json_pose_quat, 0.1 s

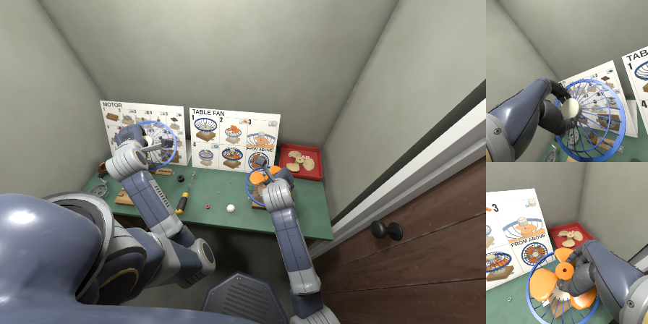R 495 29 171, 33 43 -84, 80 -60 0, 22, tips 15 21 124, 15 71 125, 6 45 63, -10 42 56, -22 41 51. L 437 499 290, 42 34 -84, -57 -62 -54, 38, tips 15 -20 124, 24 -73 125, 6 -72 126, -10 -43 56, -22 -42 51. Base. Camera 106 23 740, 60 18 -78, 29 -96 0
{"right": {"position": [0.495, 0.029, 0.171], "rotation": [0.127, -0.858, -0.428, -0.255], "gripper": 0.022, "thumb": [0.015, 0.021, 0.124], "index": [0.015, 0.071, 0.125], "middle": [0.006, 0.045, 0.063], "ring": [-0.010, 0.042, 0.056], "little": [-0.022, 0.041, 0.051]}, "left": {"position": [0.437, 0.499, 0.290], "rotation": [0.248, -0.889, 0.360, -0.137], "gripper": 0.038, "thumb": [0.015, -0.020, 0.124], "index": [0.024, -0.073, 0.125], "middle": [0.006, -0.072, 0.126], "ring": [-0.010, -0.043, 0.056], "little": [-0.022, -0.042, 0.051]}, "base": [0.000, 0.000, 0.000]}

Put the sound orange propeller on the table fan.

{"right": {"position": [0.496, 0.029, 0.169], "gripper": 0.006, "thumb": [0.017, 0.043, 0.118], "index": [0.018, 0.049, 0.119], "middle": [0.006, 0.044, 0.063], "ring": [-0.011, 0.043, 0.056], "little": [-0.021, 0.041, 0.051]}, "left": {"position": [0.437, 0.499, 0.291], "gripper": 0.022, "thumb": [0.019, -0.063, 0.107], "index": [0.021, -0.050, 0.118], "middle": [0.006, -0.052, 0.119], "little": [-0.021, -0.042, 0.051]}}
